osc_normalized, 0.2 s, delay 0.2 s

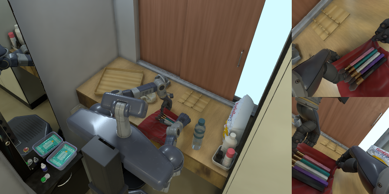R 584 -11 849, 49 14 -86, 87 0 50, 0, tips 16 52 122, 23 51 126, 4 48 126, -12 47 121, -28 49 109. L 600 143 826, -46 -6 -89, -87 24 43, 39, tips 15 -20 124, 21 -74 125, 4 -74 125, -13 -75 121, -28 -77 109. Base. Camera -453 -498 2235, 55 43 -72, 60 -80 -1

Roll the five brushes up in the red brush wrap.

[0.000, 0.000, 0.000, 0.000, 0.000, 0.000, 1.00, 0.000, 0.000, 0.000, 0.000, 0.000, 0.000, 0.000, 0.000, 0.000, 0.000, 0.000, 0.000, 0.000, 0.000, 0.000, 0.010, 0.036, 0.013, 0.000, 0.000, 0.000, 0.18, 0.000, 0.000, 0.000, 0.000, 0.000, 0.000, 0.000, 0.000, 0.000, 0.000, 0.000, 0.000, 0.000, 0.000, 0.000, 0.000, 0.000, 0.000]
